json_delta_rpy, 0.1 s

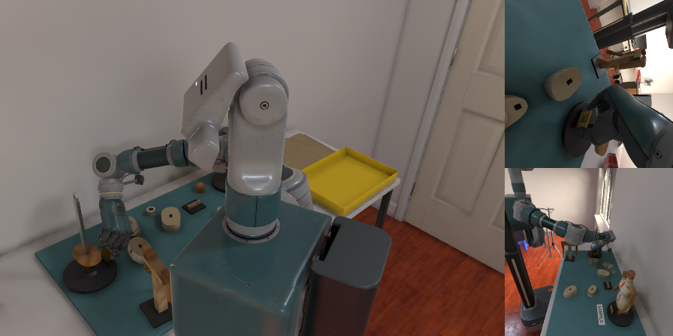R 541 -204 65, 25 41 -88, -94 32 -12, 22, tips 14 21 124, 15 71 125, 6 45 62, -10 43 56, -22 42 51. Base. Camera -131 436 891, 33 -78 -54, -90 -42 5

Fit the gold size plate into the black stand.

{"arm": {"position": {"x": 0.6, "y": 1.3, "z": -0.1}, "rotation": {"roll": -1.3, "pitch": 1.5, "yaw": 0.2}, "grip": 0.07}}
